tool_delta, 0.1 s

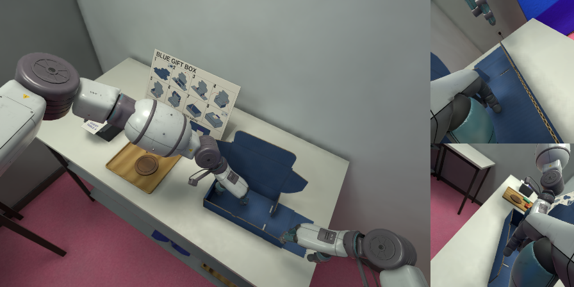R 297 760 186, -6 100 4, -85 -7 52, 45, tips 20 13 152, 21 103 153, 9 54 93. L 118 860 391, 4 100 7, -91 0 42, 47, tips 21 -11 153, 21 -103 154, 8 -54 93. Camera 883, 5 80 60, 100 -7 0

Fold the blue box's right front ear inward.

R500500501500500500501t500500500m500500500 L502498504500500500499t500499500i500499500m500500500
